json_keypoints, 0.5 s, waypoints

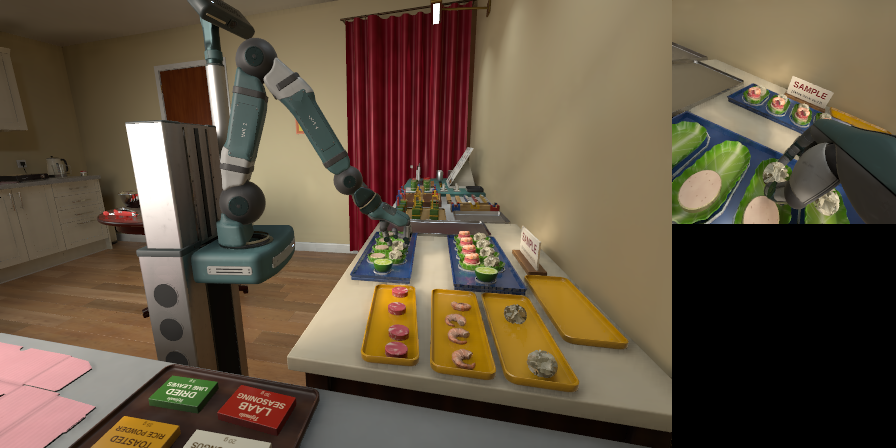R 458 122 38, 8 35 -93, 98 -22 0, 15, tips 15 26 125, 15 68 126, 7 44 69. Base. Camera 424 -799 314, -15 96 -23, 99 14 -4
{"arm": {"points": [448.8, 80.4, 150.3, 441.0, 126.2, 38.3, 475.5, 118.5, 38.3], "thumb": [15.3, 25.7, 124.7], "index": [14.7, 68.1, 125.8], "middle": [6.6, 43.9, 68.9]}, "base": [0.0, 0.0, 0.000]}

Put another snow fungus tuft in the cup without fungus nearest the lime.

{"arm": {"points": [448.9, 80.7, 150.5, 439.1, 126.9, 38.4, 478.0, 118.1, 38.5], "thumb": [15.3, 22.4, 124.7], "index": [15.0, 71.3, 125.8], "middle": [6.6, 43.9, 69.5]}, "base": [-0.1, 0.0, 0.000]}
